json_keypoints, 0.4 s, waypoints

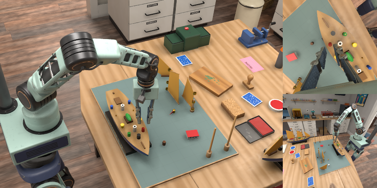R 406 -123 163, -5 -8 -100, -91 40 1, 25. Base. Camera -90 -999 1254, 35 64 -69, 89 -46 3
{"arm": {"points": [411.8, -114.1, 282.4, 426.9, -132.3, 162.6, 385.5, -114.0, 163.1]}, "base": [0.0, 0.0, 0.000]}

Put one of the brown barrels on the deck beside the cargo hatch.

{"arm": {"points": [472.0, -165.5, 233.9, 492.0, -176.5, 113.9, 450.6, -158.2, 113.9]}}
